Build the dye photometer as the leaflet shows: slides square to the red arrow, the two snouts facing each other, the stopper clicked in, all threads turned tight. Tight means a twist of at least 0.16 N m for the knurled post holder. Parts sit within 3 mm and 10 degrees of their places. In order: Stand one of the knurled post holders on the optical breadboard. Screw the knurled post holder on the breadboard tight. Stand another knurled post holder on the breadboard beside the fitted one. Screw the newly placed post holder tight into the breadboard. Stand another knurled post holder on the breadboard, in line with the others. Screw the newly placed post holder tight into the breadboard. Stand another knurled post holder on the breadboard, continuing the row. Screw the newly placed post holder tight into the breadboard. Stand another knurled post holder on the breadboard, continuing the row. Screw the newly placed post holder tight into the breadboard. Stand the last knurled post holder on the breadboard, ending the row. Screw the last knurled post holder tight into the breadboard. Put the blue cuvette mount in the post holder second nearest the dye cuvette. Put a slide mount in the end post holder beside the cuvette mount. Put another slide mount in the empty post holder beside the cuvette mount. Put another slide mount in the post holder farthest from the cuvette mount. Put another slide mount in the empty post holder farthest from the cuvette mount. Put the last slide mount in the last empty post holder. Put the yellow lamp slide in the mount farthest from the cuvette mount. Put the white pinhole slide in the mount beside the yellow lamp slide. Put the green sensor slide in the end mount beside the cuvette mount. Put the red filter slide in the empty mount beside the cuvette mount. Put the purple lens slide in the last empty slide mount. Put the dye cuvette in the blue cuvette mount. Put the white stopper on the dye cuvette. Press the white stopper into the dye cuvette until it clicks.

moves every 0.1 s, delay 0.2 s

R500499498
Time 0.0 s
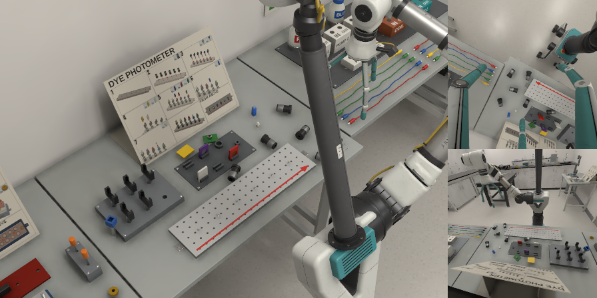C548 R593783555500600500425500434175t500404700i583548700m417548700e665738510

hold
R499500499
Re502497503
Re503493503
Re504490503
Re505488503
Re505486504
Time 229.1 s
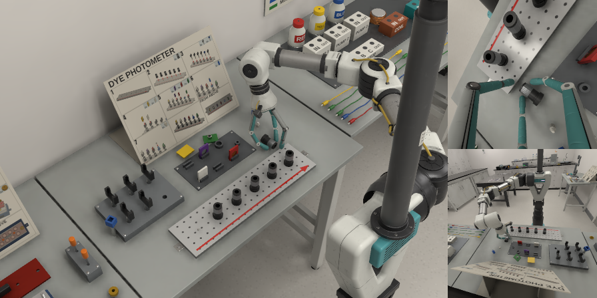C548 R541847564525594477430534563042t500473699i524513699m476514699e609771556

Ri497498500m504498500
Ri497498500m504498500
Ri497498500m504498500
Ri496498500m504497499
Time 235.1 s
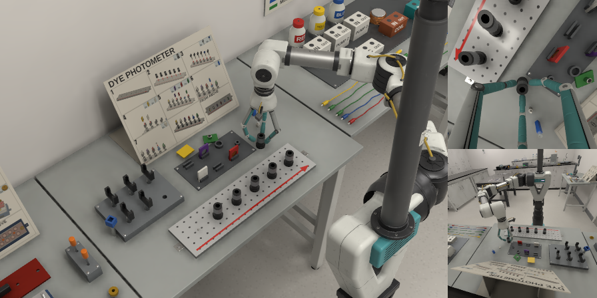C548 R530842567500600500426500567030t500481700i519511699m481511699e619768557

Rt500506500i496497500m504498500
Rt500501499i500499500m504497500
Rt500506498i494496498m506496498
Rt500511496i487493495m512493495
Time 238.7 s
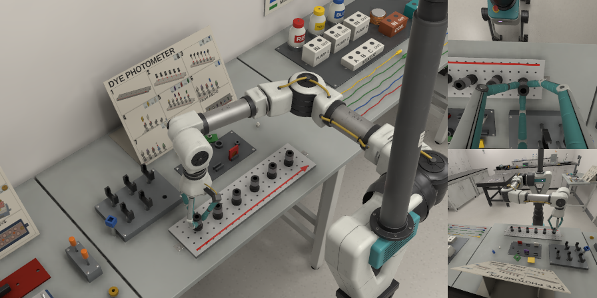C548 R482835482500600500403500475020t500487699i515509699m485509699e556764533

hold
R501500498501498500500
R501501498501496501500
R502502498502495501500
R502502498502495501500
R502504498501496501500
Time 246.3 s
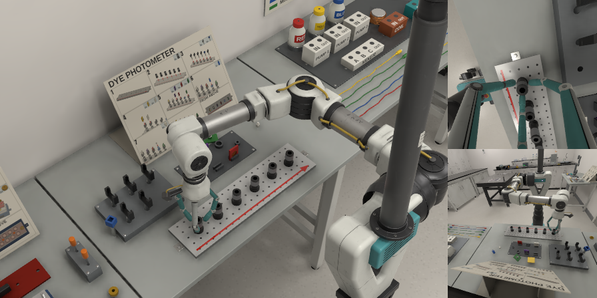C548 R482838481500600500482500598034t500477699i520511699m480511699e555766532

R500499499500424500500
R500499498500424500500
R500499499500423500500
R500499499500423500500
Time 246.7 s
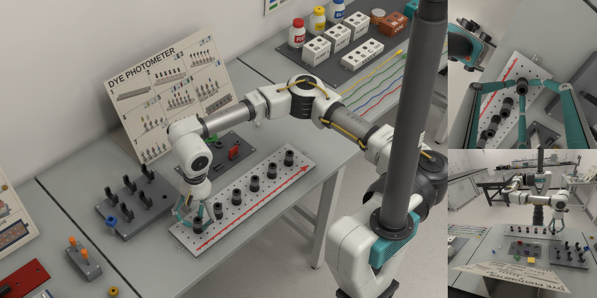C548 R482838481500600500415500553034t500477699i520511699m480511699e555765532

R500499499500427500500
R500499499500447500500
R500499499500469500500
hold
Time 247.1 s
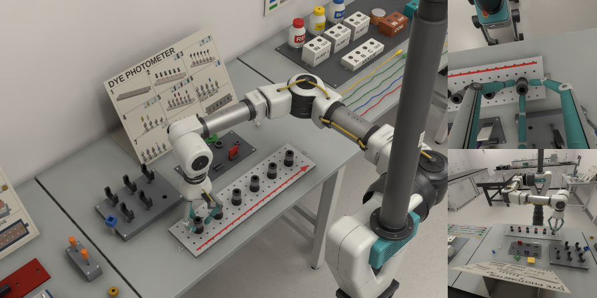C548 R482838482499600500402499478034t500477699i520511699m480511699e556765532

hold
hold
hold
Rt500502500i497499500m502499500
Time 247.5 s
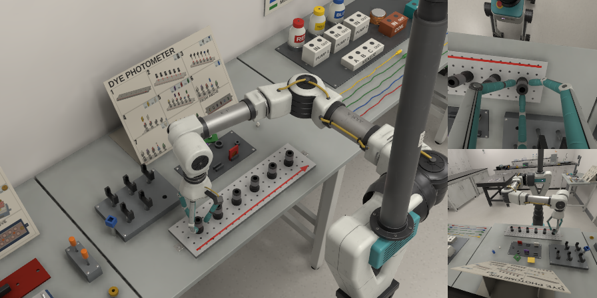C548 R482838482499600500406499467034t500477699i520511699m480511699e556765532

R500500498500501500500t500504500i496498500m504498500
Rt500504500i496498500
R500499498500502500500t500504500i496497500m503498500
R500499499500503500500t500504500i496498500m503498500
R500499499500507500500t500504500i496498500m503498500
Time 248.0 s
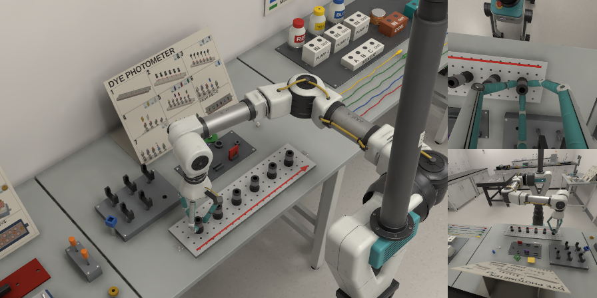C548 R482838481499600500405499468024t500481699i516509699m484509699e556765532

R500499499500526500500t500501500i499500500m500500501
R500499499501548499500t500505498i493496497m506496498
R500499498501565499500t500510496i486492494m513492495
R500499499501573499500t500509497i486494495m512493495
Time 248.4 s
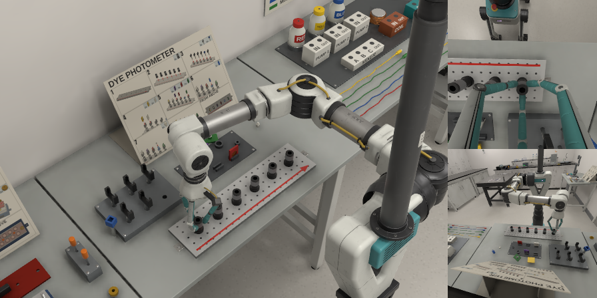C548 R482838481500600500401500490022t500482699i515507700m485509700e556765532

R500499499500575500500i486496496
R500499499500576500500m510492496
R500499499500577500500i486497496
R500499499501577500500i485497495
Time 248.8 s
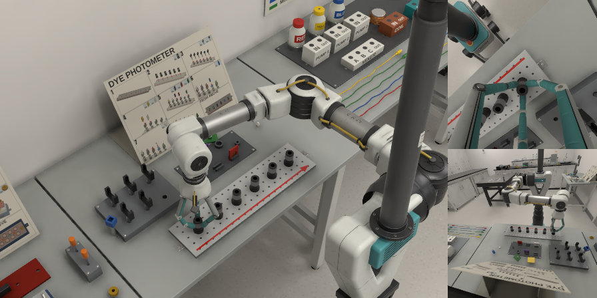C548 R482838481500600500423500564019t500484699i515506699m487509699e555766532

R500499499501577500500
R500499499501577500500
R500498499501577500500
R500498499500577500500
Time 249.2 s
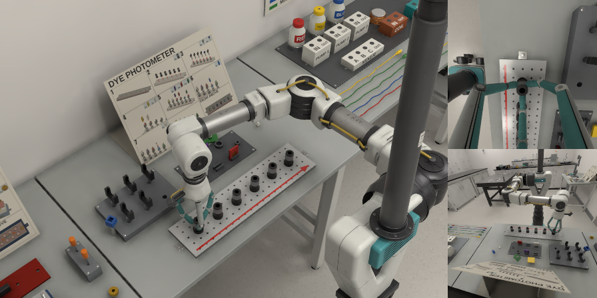C548 R482838481500600500496500600019t500484699i514507699m486509699e555766532

R500498498500577500500
R501499498500577500500i486498496
R501499498501577500500
R501499498501577500500
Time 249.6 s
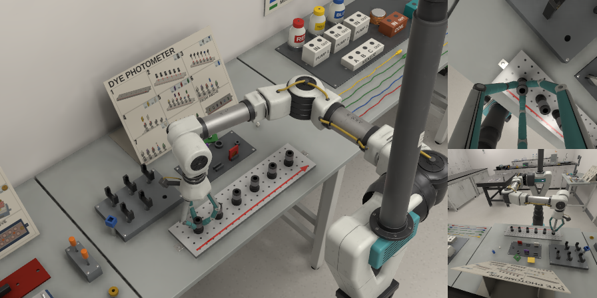C548 R482838482500600500571500570019t500484699i514507699m486509699e555767532

R500498498501577499500i484497495m512491495
R500498498500577500500t500509497i483496494m513490494
R500498498500577500500t500510497i481495494m515490494
R500498498500577500500t500511496i480494492m516489493
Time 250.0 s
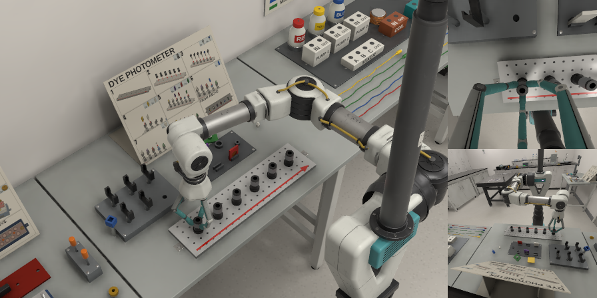C548 R482838482500600500600500494019t500484698i514507699m486508699e555767532

R500498498500577500500i480494493
R500498498500577500500t500511497i480495493
R500498498500577500500
R499498498500577500500
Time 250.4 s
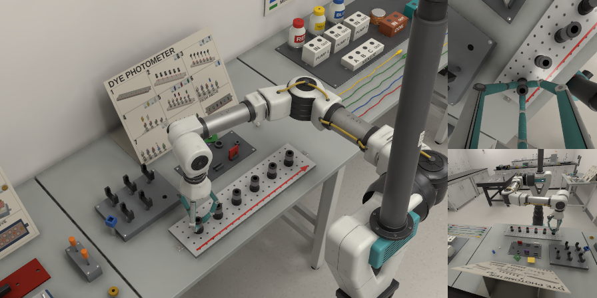C548 R482838482500600500563500422019t500485698i513507699m486508699e556768532

R499498498500577500500
R499498498500577499500
R499498498500577500500
R499498498501573500500
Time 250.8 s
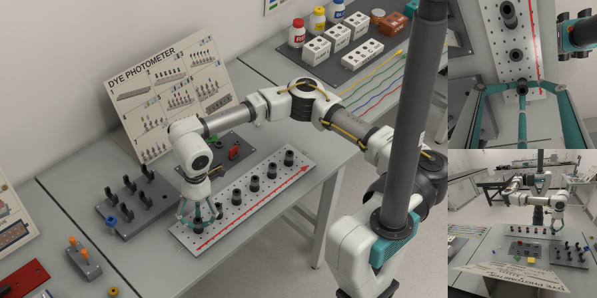C548 R482838482500600500484500401019t500485699i513507699m486508699e556769532

R499498498501554500500
hold
R499498499500513500500
Ri480496493m517491493
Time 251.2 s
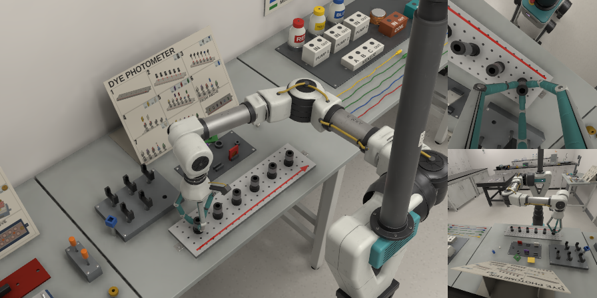C548 R482838481500600500428500431019t500484699i513507699m486508699e555769532

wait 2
R499498499500499500500t500508497i485497495m513493495
R499498499500498500500t500503499i495499498m504497498
R499498499500495500500t500499500i501500500m499500500
R499498499500489500500t500499500i501501500m499501500
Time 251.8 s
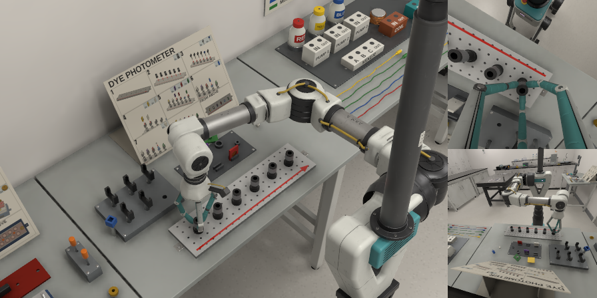C548 R482838481500600500425500433019t500484699i513508699m486509699e555769532

R499498499500471500500t500498500i501501500m499501500
R499499499500451500500t500498500i501501500m498501500
R500499499500435500500t500496500i504503500m496502500
R500500499500427500500t500496500i504503500
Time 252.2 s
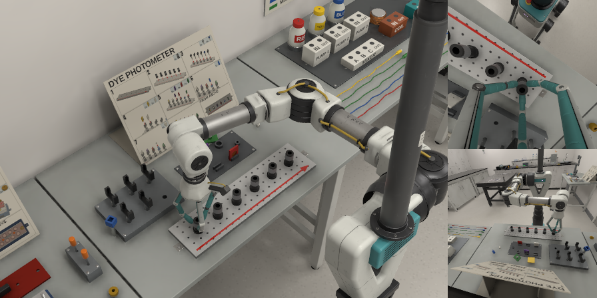C548 R482838481500600500438500422024t500481699i515509699m484509699e555769532

R500499499500425501500
R500499499500424501500i502501500
R500499499500424500500
R500499499500423500500
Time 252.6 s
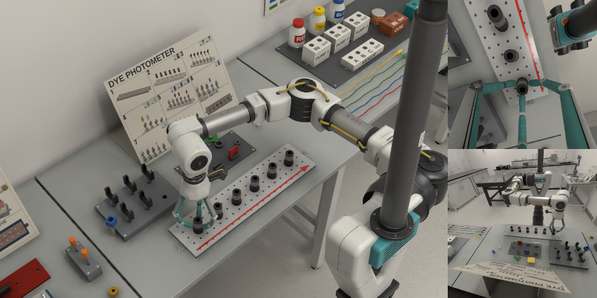C548 R482838481500600500510500401033t500477699i519512699m480511699e555768532

R500499498500423500500
R500499498500423500500
R500499498500424500500
R500499499500424500500t500500501
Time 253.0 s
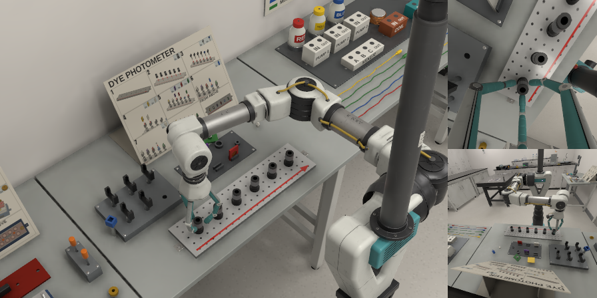C548 R482838481500600500580500441034t500477699i520512699m480511699e555767532

R500500499500424500500
R500500499500423500500
R500499499500423500500
R500499499499423500500
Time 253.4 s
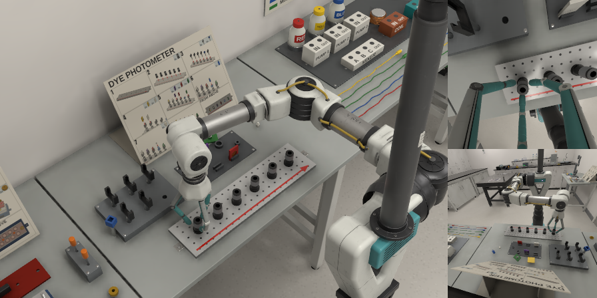C548 R482838481500600500598500519034t500477700i520512699m480511699e555767532

R500499499499424500500
R500499499499424500500
R500499499500424500500
R500499498500423501500
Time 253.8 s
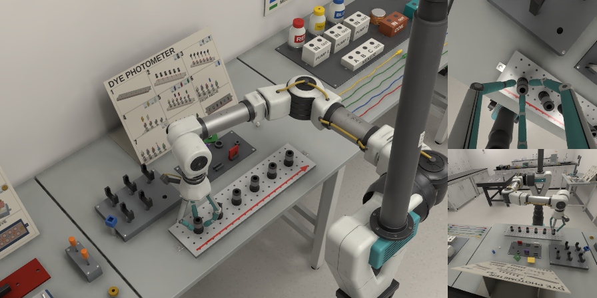C548 R482838482500600500552500586034t500477700i520512699m480511699e555766532

R500499498500423501500
R500499498500423500500
R500499499500424500500
R500499499500424500500
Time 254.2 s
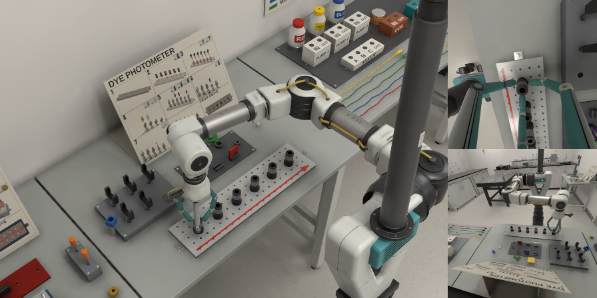C548 R482838481500600500472500596034t500477700i520512699m480511699e555766532

R500499499500424500500
R500499499500423500500
R500499499500423500500
R500499499500427500500
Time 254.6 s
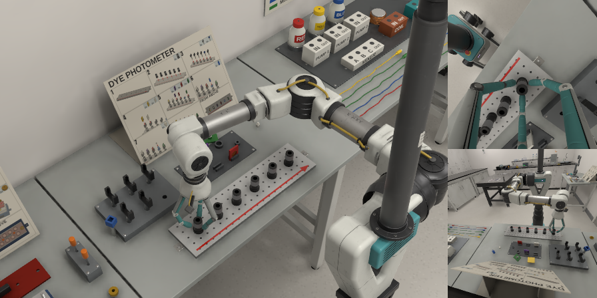C548 R482838482499600500410499544034t500477700i520512699m480511699e555765532

R500499499500447500500
R500499498500469500500
hold
hold
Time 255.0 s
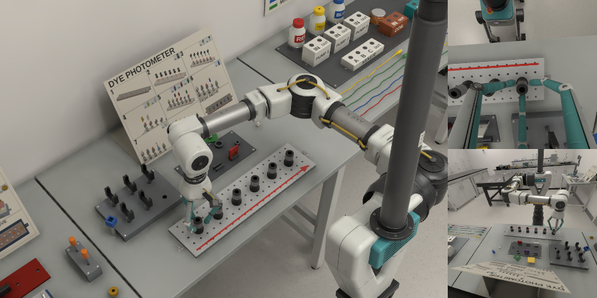C548 R482838482499600500404499474034t500477700i520512699m480511699e556765532

hold
hold
Rt500504500i498499500m502499500
R500499499500501500500t500506500i496497500m504498500
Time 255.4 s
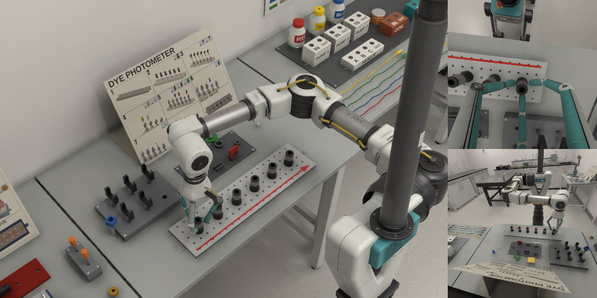C548 R482838481499600500406499467034t500477700i520512699m480511699e556765532

Rt500506500m504498500
R500499499500502500500t500506500i496497500m504498500
R500499499500503500500t500501499i496498500m504498500
R500500499500507500500i496498500m504497500
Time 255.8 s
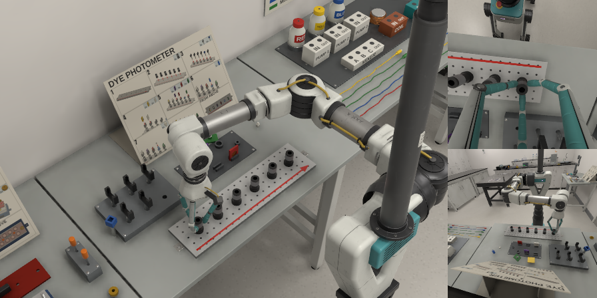C548 R482838481500600500405499468023t500483700i516509699m484509699e556765532

R500500499500526500500t500503499i499500500m501499500
R500499499501547499500t500509498i494497498m506496498
R500499498501565499500t500514496i487493495m513492495
R500499498501573500500t500516495i481490493m517489493
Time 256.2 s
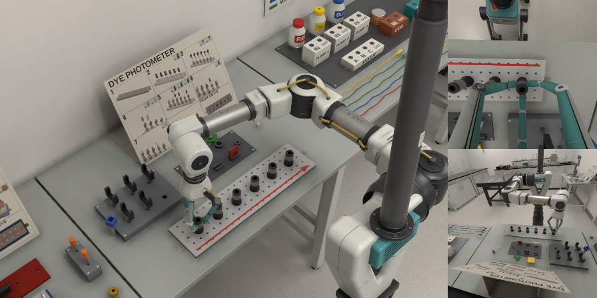C548 R482838482500600500401500490021t500483700i515508700m486509700e556765532

R499499498500576500500t500511497i487493495m511493496
R499499498500576500500t500512496i486492494m513493495
R499499498500577500500t500513496i484491494m515492494
R499499498501577500500t500515495i482490493m517491493
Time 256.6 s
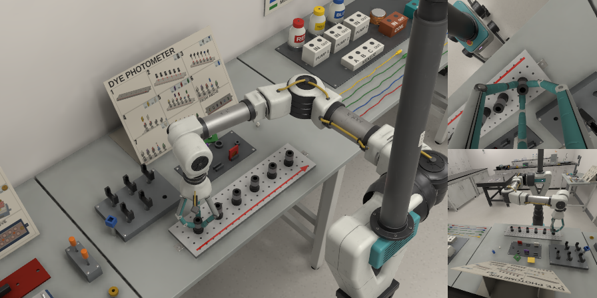C548 R482838482500600500423500564019t500484699i514508699m486508699e555766532

R499499499501577500500
R499498499501577500500
R499498499501577500500i483489493
R499498499501577500500
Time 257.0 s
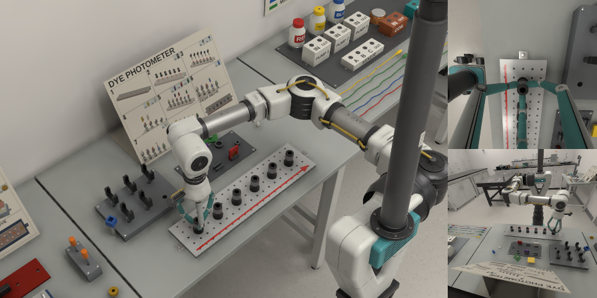C548 R482838481500600500496500600019t500485699i514508699m486508699e555766532

R499499499501577500500
R500499499501577500500
R500498499501577500500
R500498499500577500500
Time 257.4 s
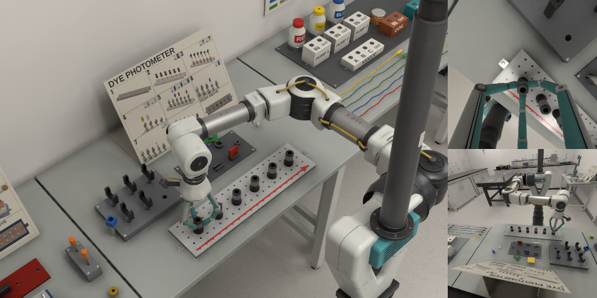C548 R482838481500600500571500570019t500485699i514508699m487508699e555767532

R500498500500577500500t500509497i488493495m511494495
R500498500500577500500
R500498499501577500500i487492495
R501498499501577500500
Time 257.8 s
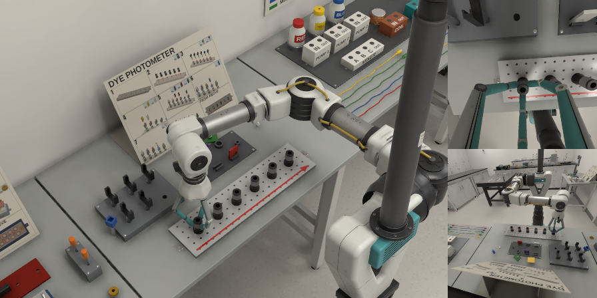C548 R482838481500600499600500494019t500485699i515508699m487509699e555767532

R501498499501577499500
R501498499500577499500
R501498499500577500500
R501498499500577500500t500511497i485492494m513493495
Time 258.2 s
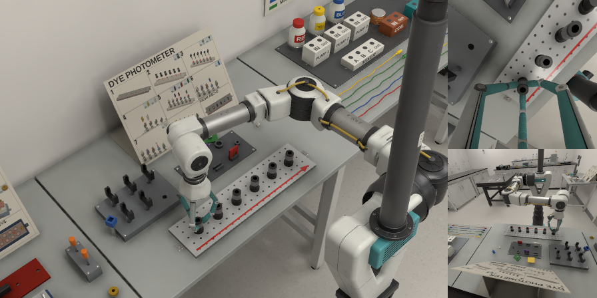C548 R482838481500600500563500422019t500484699i515508699m487508699e555768532

R501498498501577500500t500513496i483491493m514492494
R500498498500577499500t500514496i481490493m516491494
R500498498500577499500
R500498498500573500500
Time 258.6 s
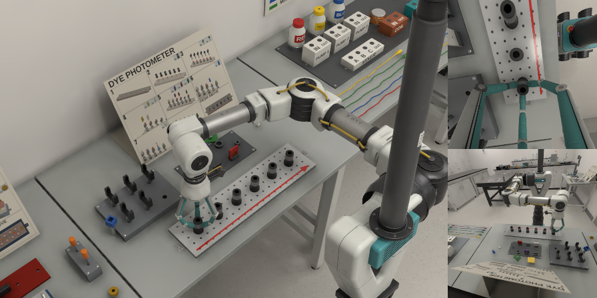C548 R482838482500600500484500401019t500485699i514508699m487508699e556768532

R500498498500554500500i481489492
Rt500511497i484491494m514492495
R500498498500513500500t500513496i482490493m515492494
Ri481489492m516491493
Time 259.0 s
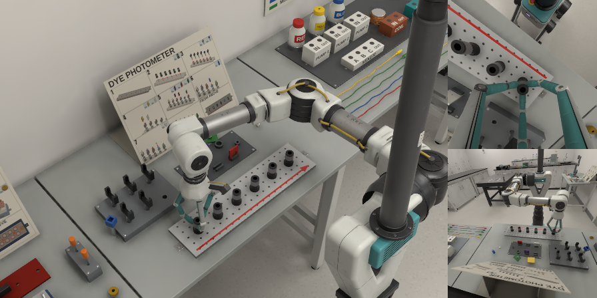C548 R482838482500600500428500431019t500485699i515508699m487508699e556769532

hold
hold
R500498498500499500500t500510497i486492495m512494496
R500498498500498500500t500504499i495497499m504498499
R500498498500495500500t500499500i501500500m499500500
